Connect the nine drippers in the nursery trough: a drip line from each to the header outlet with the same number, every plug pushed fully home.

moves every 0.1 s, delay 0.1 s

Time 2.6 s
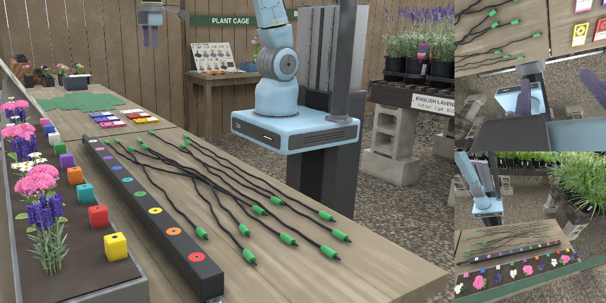C518 R442516567501600500451500587072e515432582

hold
B500503500
B500511500
B500522500
B500533500
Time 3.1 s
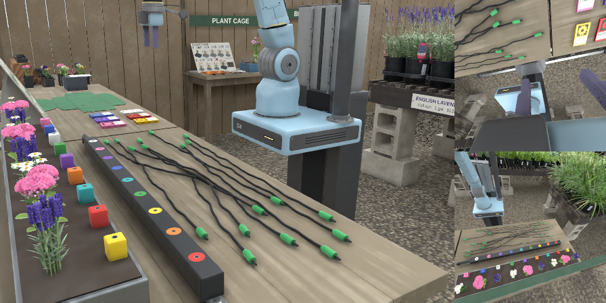C518 R443516564501600500451500587072e516432580

B500542500
B499550500
B499556500
B500560500
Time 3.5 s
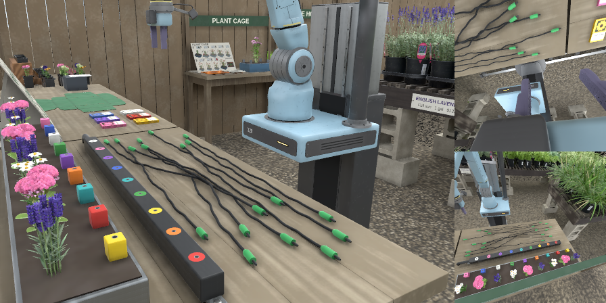C518 R453516547501600500451500587072e525432565

B500563500
B499564500
B499562500
B500560500
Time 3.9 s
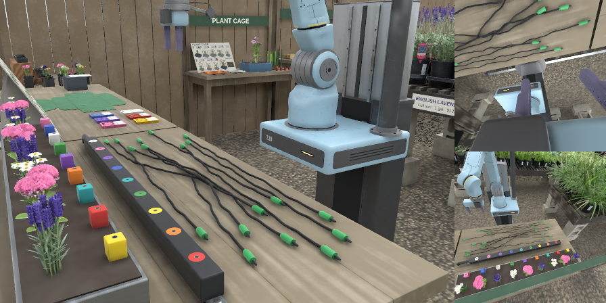C518 R467516523501600500451500587072e539432542

B500554500
B500548500
B500540500
B499530500
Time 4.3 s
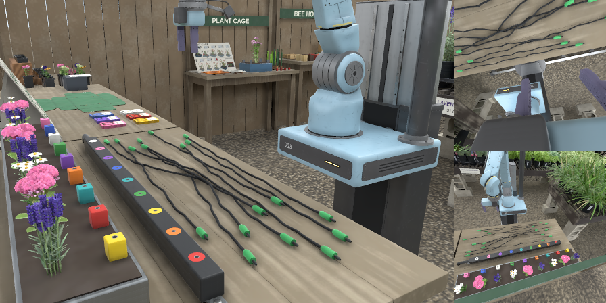C518 R479516503501600500451500587072e551432520

B499519500
B501508500
hold
hold
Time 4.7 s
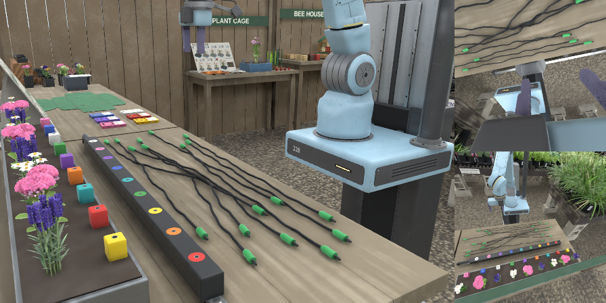C518 R482516497501600500451500587072e556432512

hold
hold
hold
hold
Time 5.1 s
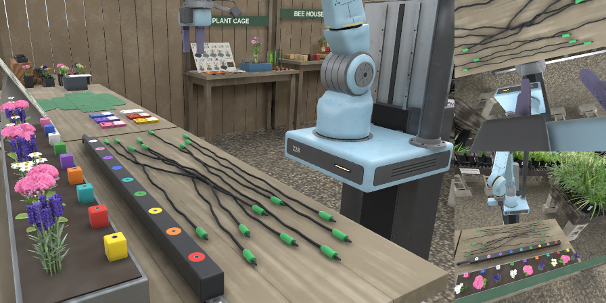C518 R482516497501600500451500587072e555432512

R500507487501505498460
R500514473502511495460
R500521459503518492460
R500524453503523489465
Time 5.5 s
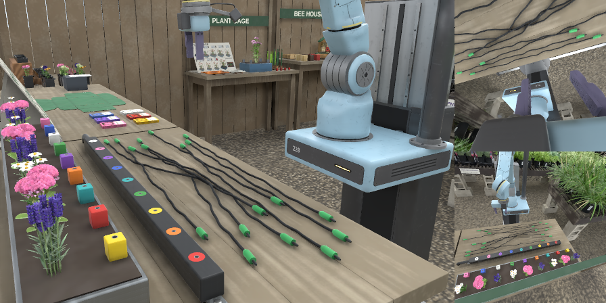C518 R482520489506600502462500592052e552433509

R501525451503525488500
R501524452502525488500
R501522454500526488500
R500522455498526488500
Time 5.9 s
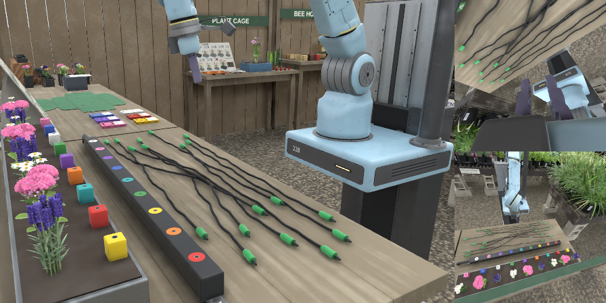C518 R483531468524597501498500600023e540441495

R500521456497525488500
R500520456496525488500
R500521456495526488500
R500522455494526489500
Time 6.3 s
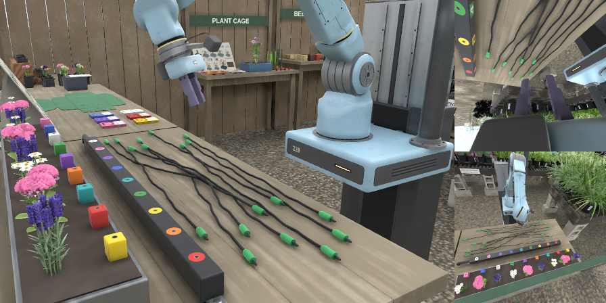C518 R483540448539591485537500593023e530451484

R499524455493526490500
R498528457492525490500
R497533458491525491500
R497538459490525493500e489524481
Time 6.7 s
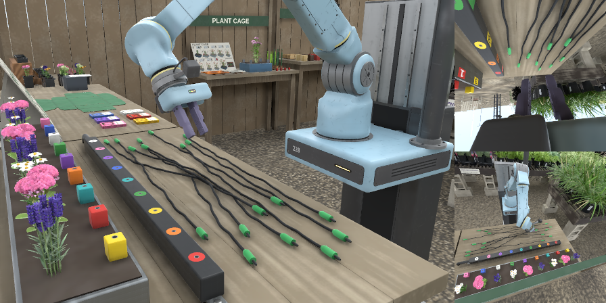C518 R483552429542582461569499572023e523461476

R497544461490523494500
R497547465492520495500
R497539476495512498500
R498529485
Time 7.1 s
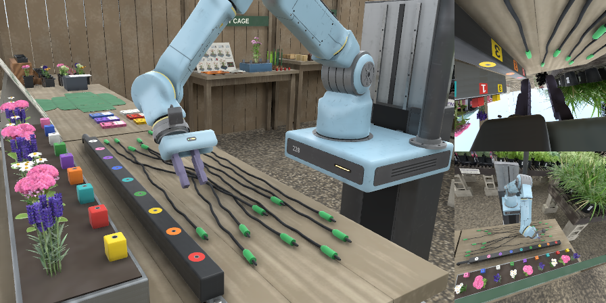C518 R482571413533572439588499547023e518473468

R499514494
hold
R500500501
hold
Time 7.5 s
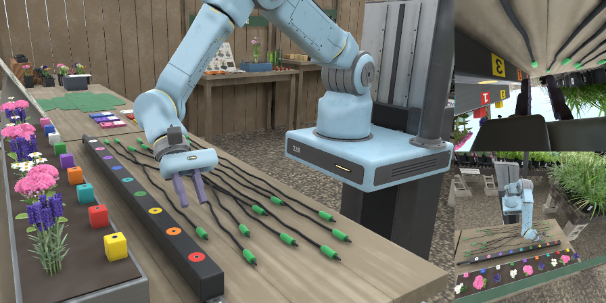C518 R482577410532572438589500546023e516479465

hold
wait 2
R499499501
hold
hold
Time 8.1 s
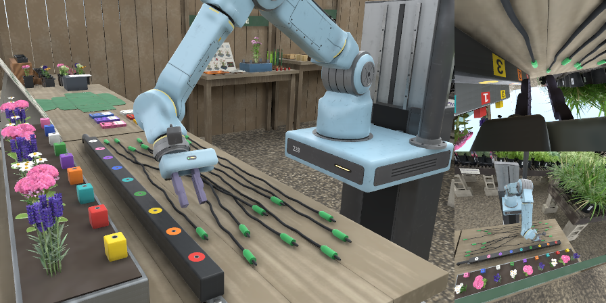C518 R482577410532572438589500546023e515479465

hold
R504506492
R508512485
R510518482
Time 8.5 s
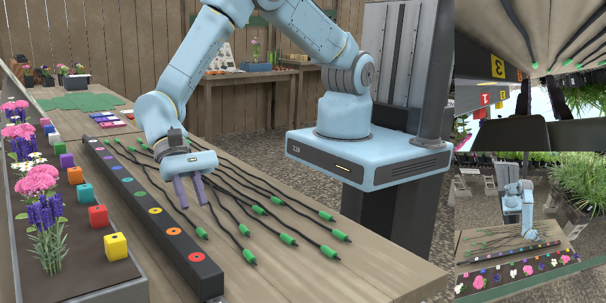C518 R483578408532572438589500546023e516479465

R509520483
R506518489
R502513495
R501506499
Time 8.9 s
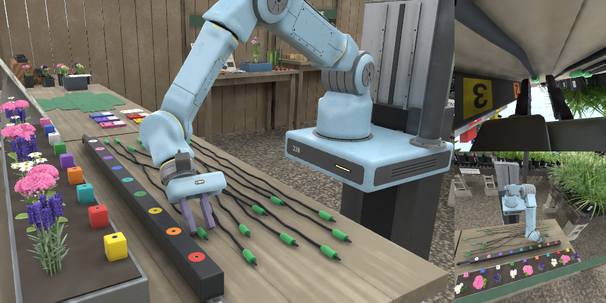C518 R486586402532572438589500546023e516485460

hold
R500503500500499500476
hold
hold
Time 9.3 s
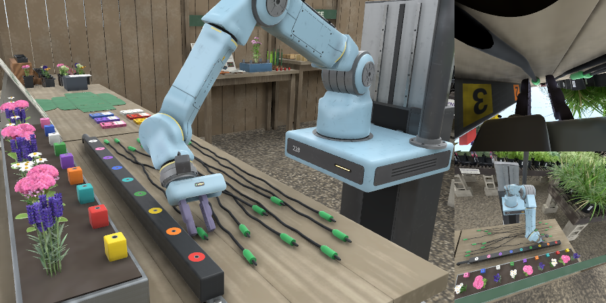C518 R486586402533572438588500547023e515486459

hold
hold
hold
hold
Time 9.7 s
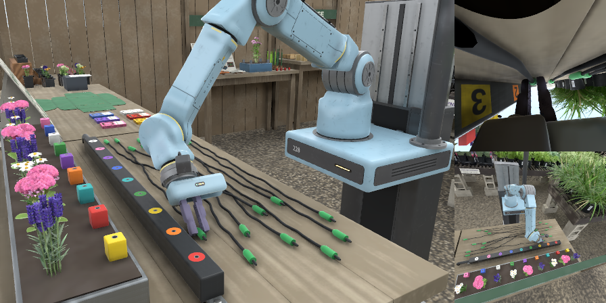C518 R486586402533571438588500547010e515487459

hold
hold
hold
R499494499
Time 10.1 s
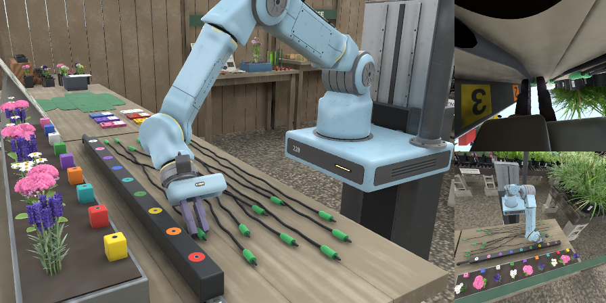C518 R486586402533571438588500547010e515487459

R499485500501500502500
R499473503505494506500
R498466505510488512500
R496466506513484517500
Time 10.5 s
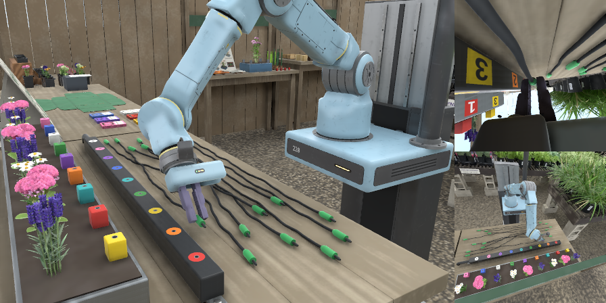C518 R486578403531577444585503552010e518482460

R496472506514483520500
R495476506515483522500
R495477506515483523500
R494477507514483524500
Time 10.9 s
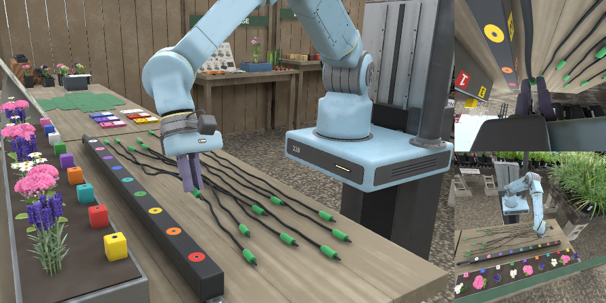C518 R484566406516593468566513574010e531472457

R492478508513484523500
R491478509513484523500
R490480511513484523500e534492490
R488482513512484523500
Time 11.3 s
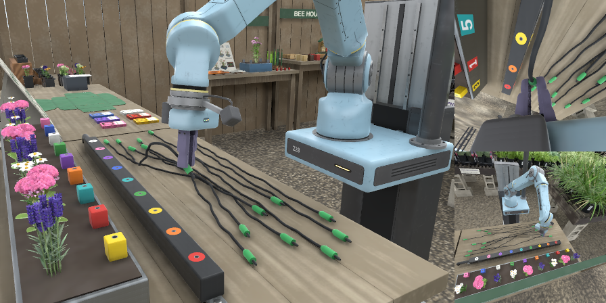C518 R480556409488598487540516590010e545466453

R486485514511484522500
R484488516509483521500
R483491518508482521500
R483495519507483520500
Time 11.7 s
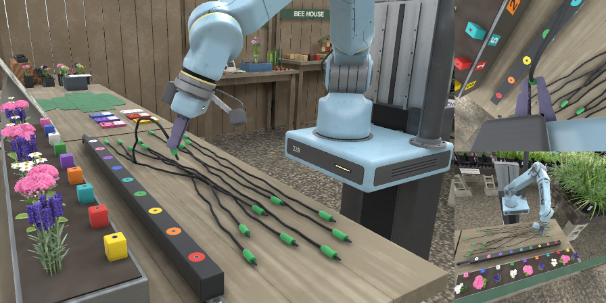C518 R474550415459591495511511599010e557462452

R482500519506482518500
R481505518504482517500
R480511516502482516500
R480522512500484513500
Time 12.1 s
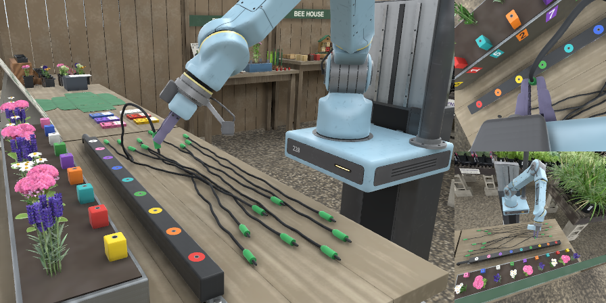C518 R466551423438578487482503598010e557459454

R480531509499487510500
R485532504499492505500
R490527500
R495515499
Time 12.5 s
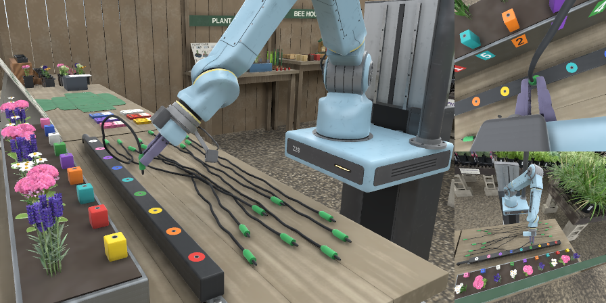C518 R458563427433570476466500594010e544464456

hold
R501500500
hold
hold
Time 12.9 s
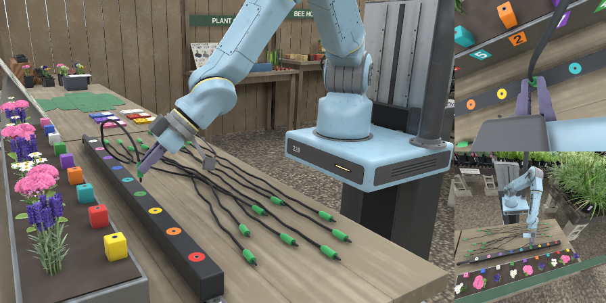C518 R458566426433570476466500594010e542466455

hold
R498506501
R497511501500500501500
R497512500
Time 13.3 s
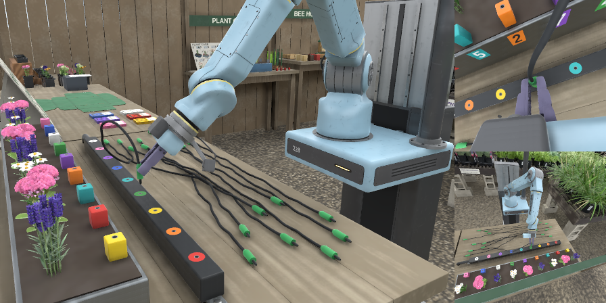C518 R457567426433570476466500594010e541467454

R499510500
R500508500
R500508500
R500507500
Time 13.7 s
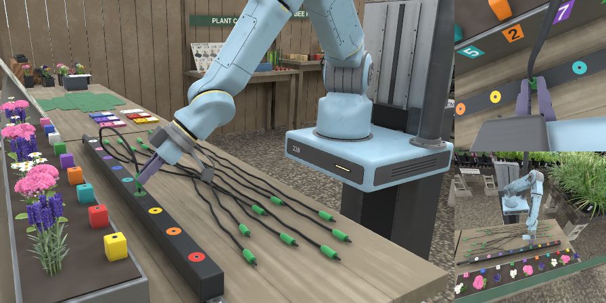C518 R457571426432570476466500594010e540470452

R500506500
hold
hold
hold
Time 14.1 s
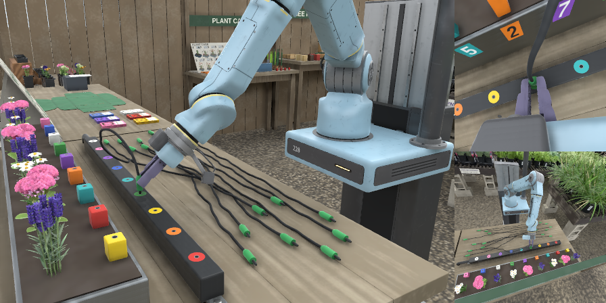C518 R457573426432569475466500594010e539472451

R500509500501500499500
R500514500501500498500
R500514501501500497500
R500516501
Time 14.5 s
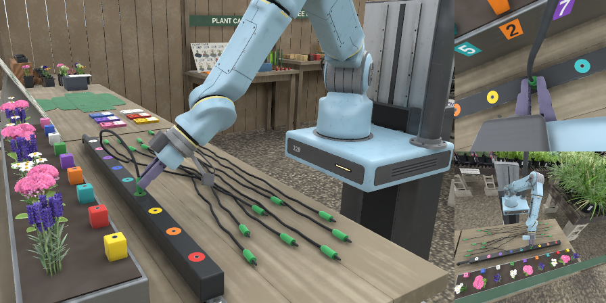C518 R457574426432569475466500594010e539472451

R500518501502501496500
R500518501
R501515501
hold
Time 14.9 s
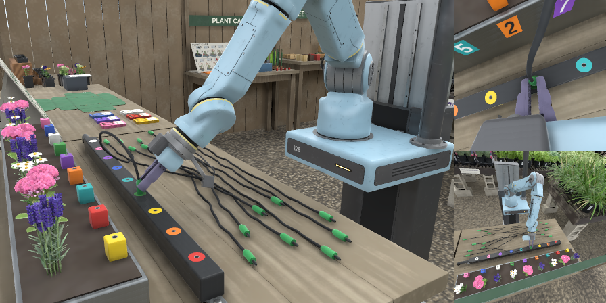C518 R457575426432570476466500594010e538473451

R500511501501500497500
R500506501501500498500
R500502501500500499500
R499499501
R499498501500500500500
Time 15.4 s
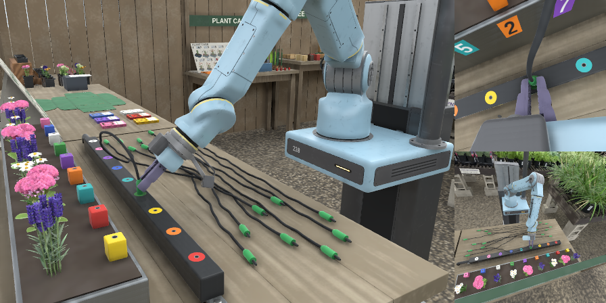C518 R457575426432570476466500594010e539473451

hold
hold
R500499500500500500514
hold
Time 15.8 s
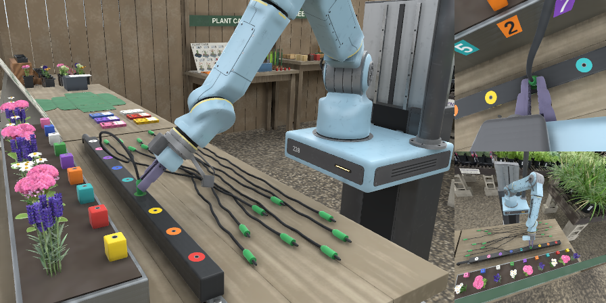C518 R457575426433570476466500594010e538473451

R501499500
R503498500
R511489503
R520478506
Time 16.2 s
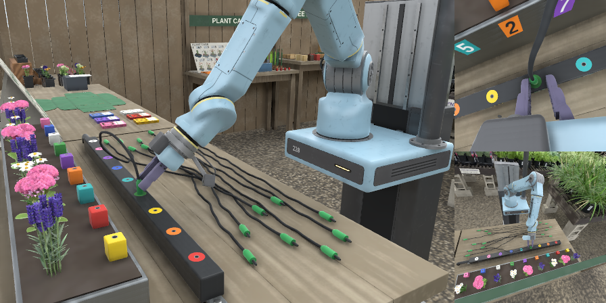C518 R458574426433570476466500594024e539472451

R528464508503496500500
R529454511506491500500
R520452520509486500500
R506458530512483499500
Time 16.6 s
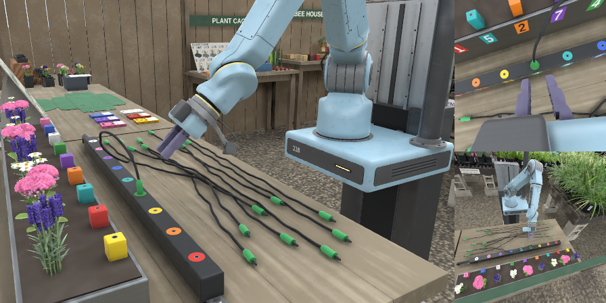C518 R469557431435571474457494590024e550458458

R492474538515483499500
R484489542515485499500
R480498543516485498500
R478500545517486498500
